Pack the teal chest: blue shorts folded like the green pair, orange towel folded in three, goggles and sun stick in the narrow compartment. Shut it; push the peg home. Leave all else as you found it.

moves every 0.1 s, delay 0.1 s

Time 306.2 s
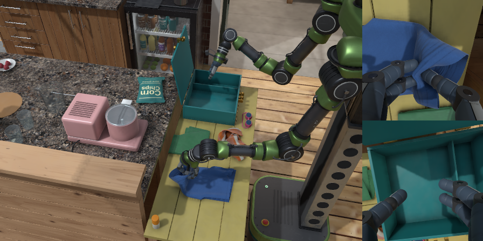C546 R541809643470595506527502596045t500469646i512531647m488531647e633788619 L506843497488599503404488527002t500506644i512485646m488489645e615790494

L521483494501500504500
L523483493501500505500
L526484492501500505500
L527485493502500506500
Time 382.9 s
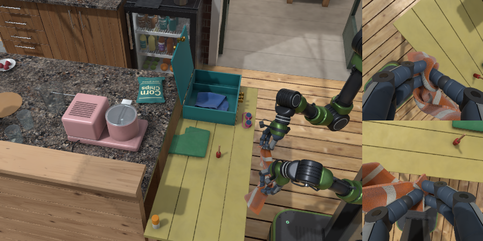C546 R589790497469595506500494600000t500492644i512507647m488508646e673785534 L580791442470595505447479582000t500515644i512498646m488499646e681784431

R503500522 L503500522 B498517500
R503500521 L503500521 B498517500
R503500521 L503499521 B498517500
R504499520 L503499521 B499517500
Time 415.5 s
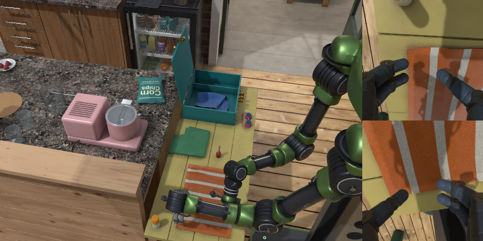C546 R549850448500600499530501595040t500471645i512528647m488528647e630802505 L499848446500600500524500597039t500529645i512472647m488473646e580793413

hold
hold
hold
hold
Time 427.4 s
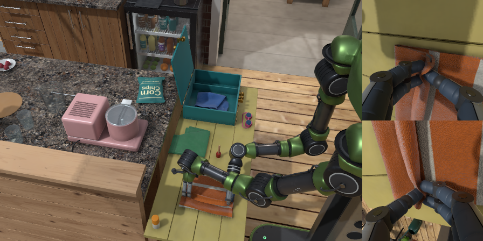C546 R554860470492591459528542587000t500492645i512505647m488506647e649803513 L506859480493593464523537590000t500509643i512495646m488495646e577785436

R501500498
hold
L500499499
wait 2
R501499502 L501499500499500500500
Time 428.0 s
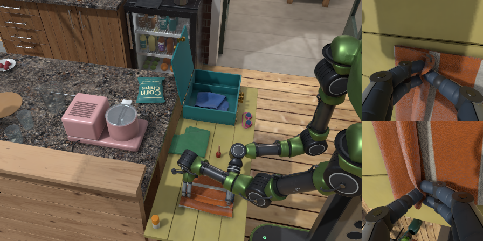C546 R554860470492591459528542587000t500492645i512505647m488506647e649803513 L506860480493593464523537590000t500509643i512495646m488495646e576785436

R502498504 L501498501
R502498506 L501498502
R503498506 L501498502
R503498507 L501498502
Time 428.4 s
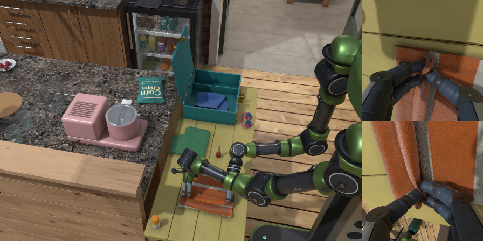C546 R554859471492591459528542587000t500492645i512505647m488506647e649803513 L506859480493593463523538590000t500509643i512495646m488495646e576784437

R502498506500501501500 L501498502
R502499504
hold
L501499500
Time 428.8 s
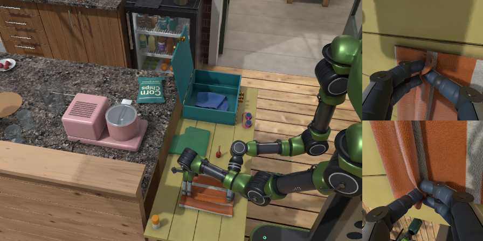C546 R555859473491591459528542586000t500492645i512505647m488506647e650803513 L506859481493593463523538590000t500509643i512495646m488495646e576784437

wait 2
Rt500524485i500481489m500482490 Lt500480489i500517491m500516492
Rt500507494i500497496m500498496 Lt500495496i500502497m500501497
Rt500487500i500516500m500516500 Lt500513501i500484500m500484500
Rt500479501i500521500m500522501 Lt500520502i500478501m500478501
Rt500477502i500524501m500523501 Lt500522503i500476501m500477501
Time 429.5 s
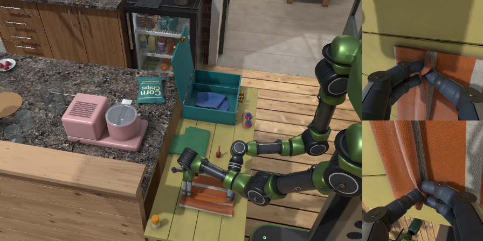C546 R555859473491591459528542586001t500490644i512508646m488509645e651803513 L506859481493593463523538590002t500511643i512492645m488491645e576784437

Rt500487500i500514500m500513500 Lt500512502i500486501m500487501
Rt500496500i500506500m500505500 Lt500504500i500495500m500496500
Lt500499500
Ri500499500m500499500 Li500501500
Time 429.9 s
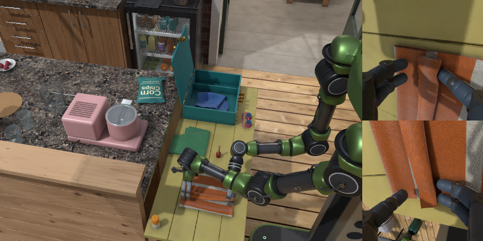C546 R555859473491591459528542586041t500470645i512529646m488529647e651803513 L506859481493593463523538590041t500529645i512471647m488472646e576784438

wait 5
R500498500501500500500 L501498500501500500500
R500497502503500499500 L501497502503500499500
R501495503505499499500 L502496503505500499500
R502495504506499498500 L502494504506500499500
R502494505507500498500 L502493505506501499500
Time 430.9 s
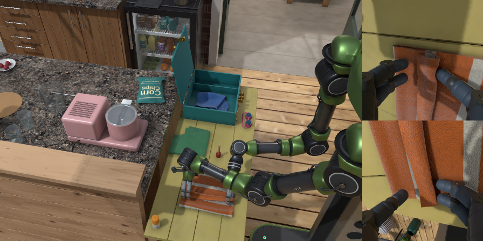C546 R555858474492592461528540587040t500471645i512528646m488528646e650803513 L506858482493594465523535591040t500529646i512472647m488472646e576784437

R502493505507500498500 L502493506506501499500
R502493506508500498500 L503493507506500499500
R502492508507500499500 L503493508506500499500
R502492509507500499500 L503492509506500499500
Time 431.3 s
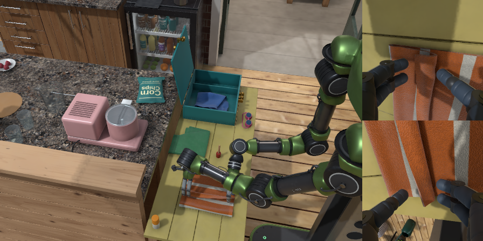C546 R555856476494595469529531591040t500471645i512528646m488528646e650803513 L507856484494596472524528593040t500529646i512472647m488472646e577785436

R503492509506500499500 L503492510505500499500
R502492509506500499500 L503492510505500499500
R503492510506500499500 L503491511505500499500
R503492510506500499500 L503491511505500499500
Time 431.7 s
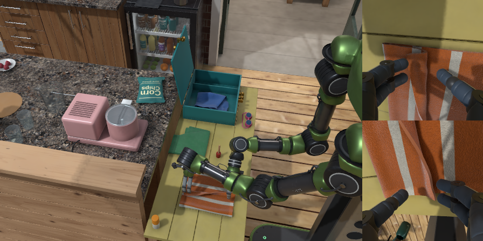C546 R556854480495597476529524593040t500471645i512528646m488528646e650803513 L508854488496598478524522594040t500529646i512472647m488472646e577786435

R503491510506500499500 L503491511505500499500
R503492510506500498500 L503491511505500499500
R502492510505500498500 L503491511505500499500
R502492510505500499500 L503492511504500499500
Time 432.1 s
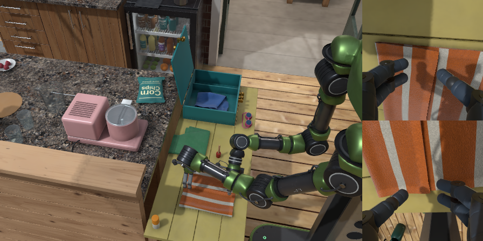C546 R557851484497599483529517594040t500471645i512528646m488528646e650803513 L508851492497599484525516596040t500529646i512472647m488472646e577786436

R502492510505500499500 L503493510504500499500
R503494508 L503494508503500499500
hold
hold
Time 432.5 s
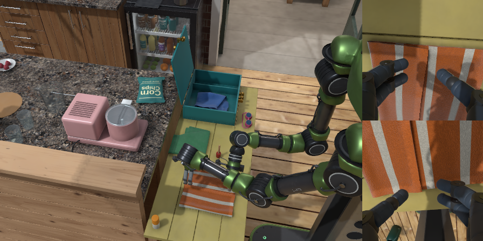C546 R557849487498599489529511595040t500471645i512528646m488528646e649803513 L509849496498599489525511596040t500529646i512472647m488472646e577785436

hold
hold
R502500508502499500500 L503500510502498500500
R505501518504497500500 L505501520504497500500
R507502526506496499500 L508502528505496500500
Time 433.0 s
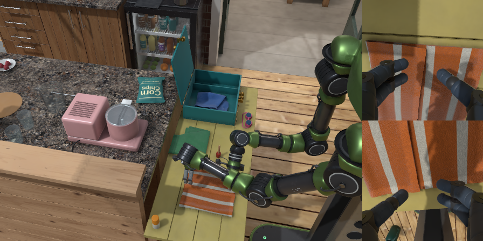C546 R557848488498599489529511595040t500471645i512528646m488528646e650803513 L509848497498599490524510596040t500529646i512472647m488472646e577785437

R508504528506496499500 L509504530506495499500
R507507527507496499500 L508507530506495499500
R507510526507496499500 L507509527506495499500
R506514523 L506514524
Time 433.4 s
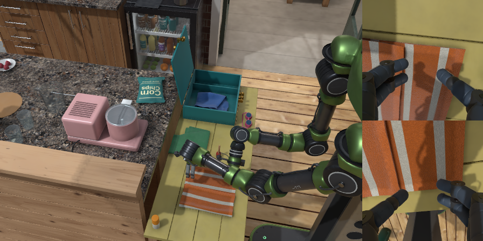C546 R560850498499600496525504597040t500471645i512528646m488528646e650803512 L512850508500600496519504598040t500529646i512472647m488472646e577783440

R506518520 L505518521503498500500
R505523516 L503522517
R504523513 L503523513
R503517508 L502516508
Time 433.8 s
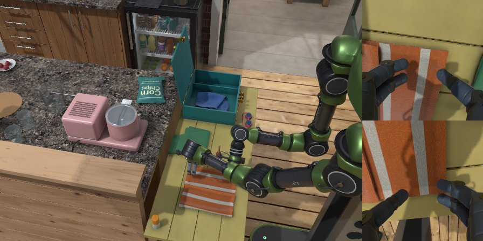C546 R561856506500600500522500597040t500471645i512528646m488528646e651803512 L513856516500600500516500599040t500529646i512472647m488472646e575780445

hold
L501502500
hold
hold
